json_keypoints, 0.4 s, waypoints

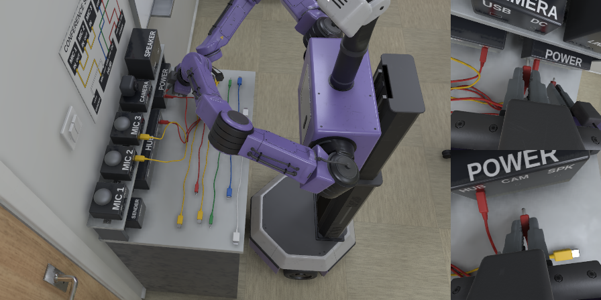R 540 -265 58, 49 -2 -87, -5 -100 0, 11. L 563 -149 161, 50 -22 -84, -1 -97 25, 11. Base. Camera 308 730 1271, 4 -50 -86, -100 -6 -1
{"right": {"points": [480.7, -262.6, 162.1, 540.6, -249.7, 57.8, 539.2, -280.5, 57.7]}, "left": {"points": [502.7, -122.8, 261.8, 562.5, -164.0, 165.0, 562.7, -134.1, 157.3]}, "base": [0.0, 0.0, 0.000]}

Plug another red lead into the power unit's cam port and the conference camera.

{"right": {"points": [501.4, -259.1, 161.2, 561.2, -250.3, 57.0, 560.5, -270.3, 56.9]}, "left": {"points": [535.2, -127.2, 257.9, 594.9, -164.9, 160.4, 595.3, -145.5, 155.2]}, "base": [0.4, 0.0, 0.001]}
